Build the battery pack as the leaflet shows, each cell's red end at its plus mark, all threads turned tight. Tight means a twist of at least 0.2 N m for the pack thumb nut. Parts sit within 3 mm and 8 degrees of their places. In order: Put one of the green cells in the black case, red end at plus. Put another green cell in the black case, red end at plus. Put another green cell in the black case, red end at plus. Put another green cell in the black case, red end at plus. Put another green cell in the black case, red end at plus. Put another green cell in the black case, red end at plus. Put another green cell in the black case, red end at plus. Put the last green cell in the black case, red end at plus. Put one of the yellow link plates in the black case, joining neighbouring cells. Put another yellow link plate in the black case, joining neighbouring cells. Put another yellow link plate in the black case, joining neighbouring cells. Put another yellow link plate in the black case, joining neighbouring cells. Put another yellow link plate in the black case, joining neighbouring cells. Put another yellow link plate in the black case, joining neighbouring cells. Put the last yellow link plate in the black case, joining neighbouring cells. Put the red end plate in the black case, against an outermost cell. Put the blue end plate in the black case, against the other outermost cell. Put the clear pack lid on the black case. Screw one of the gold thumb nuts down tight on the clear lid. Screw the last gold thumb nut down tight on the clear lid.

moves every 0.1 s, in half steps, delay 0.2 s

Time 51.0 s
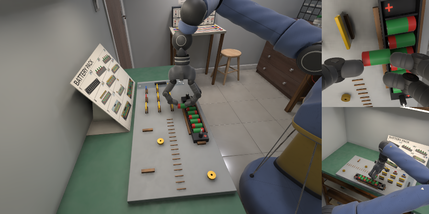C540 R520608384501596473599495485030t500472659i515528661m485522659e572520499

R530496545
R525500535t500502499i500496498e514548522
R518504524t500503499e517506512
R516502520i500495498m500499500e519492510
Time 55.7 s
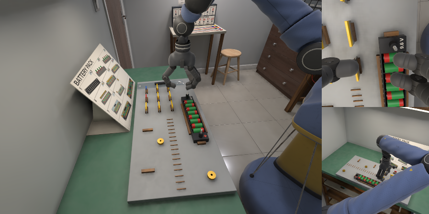C540 R519599403500600500600500491044t500466659i515533660m485532660e586483486

hold
hold
R502498500
hold
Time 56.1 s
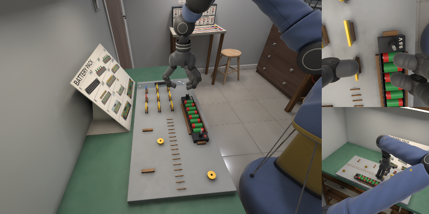C540 R520599403500600500600500491044t500466659i515533660m485532660e586483487

Ri500501501m500501502
Rt500491509i500508508m500510509
Rt500472518i500529518m500529518
Rt500458518i500544517m500544517
Rt500457510i500547509m500546509
Rt500473502
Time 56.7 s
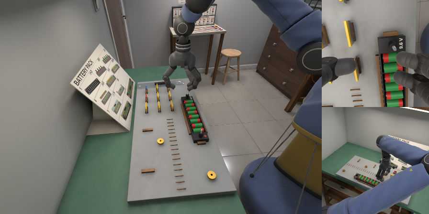C540 R520599403500600500600500491064t500456668i515543669m485543669e586483487

Rt500482498i500515499m500515499
Ri500504499
hold
hold
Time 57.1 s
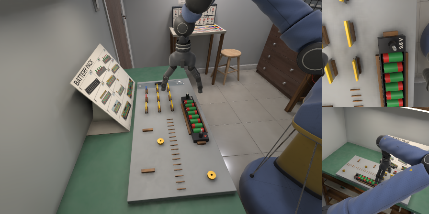C540 R520599403500600500600500491152t500413678i515590678m485589678e586483487

R502494498
R502492498
R504490498
R502490500
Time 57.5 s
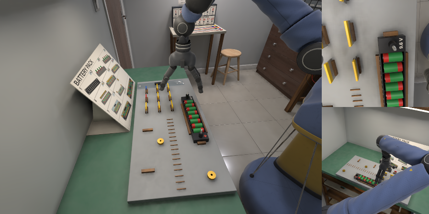C540 R520599403500600500600500491152t500408677i515590678m485591678e586483486

R502490500
R500490502
R498492502500498500500
R498496502t500506499i500494500m500494499
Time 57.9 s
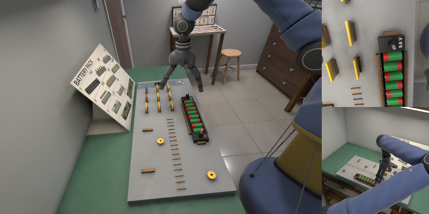C540 R520598403500600500600500491152t500408677i515590678m485591678e587482486

R498498504500498498500t500512499i500488500m500488499
R496498504t500511499i500488500m500489499
R495500506500498500500t500510500i500489500m500489500
R495502506500496500500t500508500i500489500m500488500
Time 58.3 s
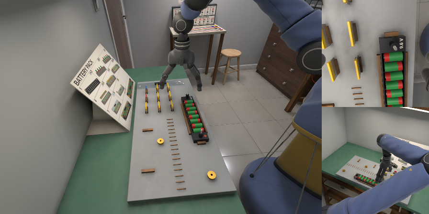C540 R519597404501600500600499492147t500414677i515584678m485584679e587482486

R493502505500496498500t500507500i500488500m500488500
R491502507500496498500t500506500i500489500m500488500
R491504507500496500500t500506500i500489500m500488500
R491506509500496500500t500507500i500488500m500488500
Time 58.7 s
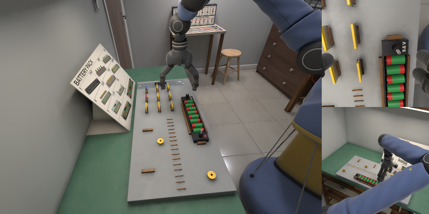C540 R517598406502600500600498494119t500426677i515568678m485568678e585482485

R489506509500496498500t500508500i500488500m500488500
R489506509500496498500t500509500i500488500m500488500
R489506509500494498500t500509500i500488500m500488500
R489504511500494498500t500509500i500488500m500488500
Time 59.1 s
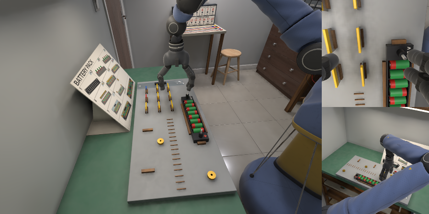C540 R514600407503600500600497497100t500433677i515556678m485556678e584483485

R489504511t500509500i500488500m500488500
R489504509502496500500t500510500i500488500m500488500
R489504509500494500500t500511500i500488500m500488500
R491504507500496498500t500512500i500488500m500488500
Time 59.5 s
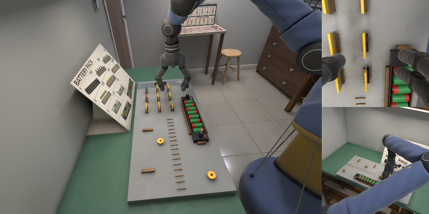C540 R511602410505600500600495501075t500444677i515542678m485542678e583483484

R493504507500498498500t500512500i500488500m500488500
R493502505500496500500t500512500i500488500m500488500
R493500505500496500500t500512500i500488500m500489500
R496500504t500513500i500494500m500495500
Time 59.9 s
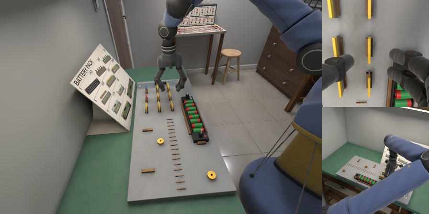C540 R509603412506600500600494504048t500458677i515528678m485528678e581483483

R498500504t500513500i500495500m500496500
R498500504500498500500t500513500m500498500
Rt500504499i500495499m500495499
R500498500t500501500i500499500m500499500
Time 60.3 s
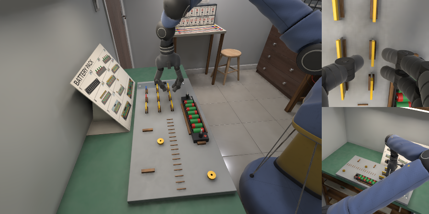C540 R507604413507600500600493506023t500473677i515518678m485519678e581483483

R502498500t500504499i500498499m500498499
Rt500512496i500494497m500494497
Rt500504500i500501500m500501500
hold
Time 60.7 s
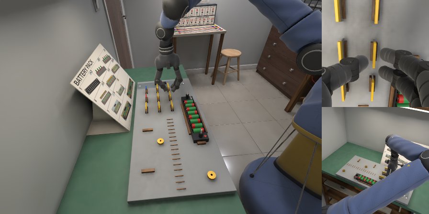C540 R507604413507600500600493507012t500480676i515515678m485515678e581484482

Rt500496502
hold
hold
R502498500
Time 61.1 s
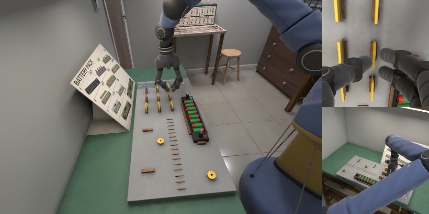C540 R507604413507600500600493507010t500483676i515516678m485516678e581484482

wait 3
R502512498
R502528496502498500500
R502534498
R502528498t500504500i500496500m500497500
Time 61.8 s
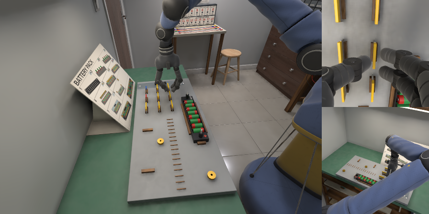C540 R507607413507600500600493507011t500482676i515516678m485516678e579485482

R504516498m500496500
R502504498t500504500i500495500
R502498498t500504500i500495500m500496500
Rt500504500i500495500m500496500
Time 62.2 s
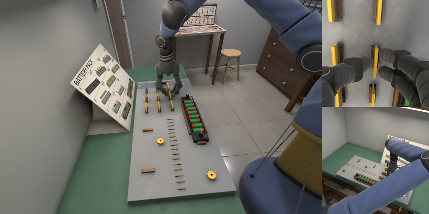C540 R507612413507600501599493507007t500485676i515514678m485515678e577487482

Rt500499500i500500499m500496500
Rt500505498i500496498m500497499
R504496500t500516492i500487494m500489495
R507482495498500500500t500527486i500480491m500482491
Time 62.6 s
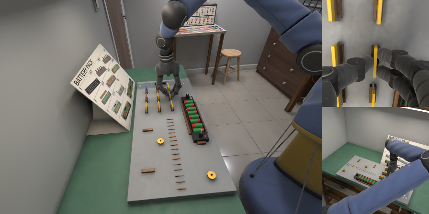C540 R506612413507600501599493507002t500487677i515511679m485512678e577487482

R513470487t500528484i500478489m500480489
R531468469496500500500m500480490
R549474451492500499500t500526485i500478489
R558478442490500499500
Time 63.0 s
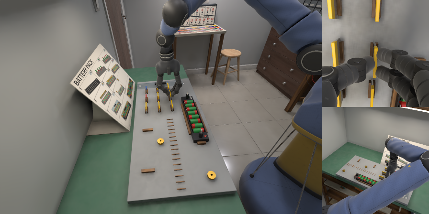C540 R507610412507600500599493507000t500489676i515510677m485510677e578486483

R558480442490500499500
R547484450490500499500
R534488463
R518492482496500498500
